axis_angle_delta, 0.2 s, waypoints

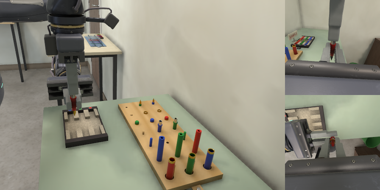R 372 -196 176, 0 0 -100, -1 -100 0, 13. L 371 -199 137, 0 -100 0, -100 0 0, 10. Base. Camera 347 -657 374, 35 83 -43, 93 -36 6

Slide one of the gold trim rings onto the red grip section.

right position: 0.0 0.0 -0.5; gripper: 0.0
left position: 0.0 0.0 0.0; gripper: 0.0
base: 0.0 0.0 0.0
